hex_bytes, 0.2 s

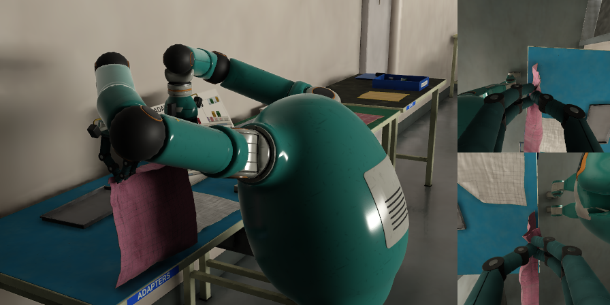R -125 407 1426, 0 100 1, 86 1 -51, 0, tips 0 -4 142, 12 4 145, -12 5 145. L -249 403 1236, -1 100 1, -85 -1 52, 0, tips 0 4 142, 12 -7 145, -12 -6 145. Base. Camera 1481, 0 28 96, 100 2 0

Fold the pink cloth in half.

7FD6B98C3800800800FFF80080080080080080080080080080095E8CE7FE7F4803FFF800800800800800800800800800800800800
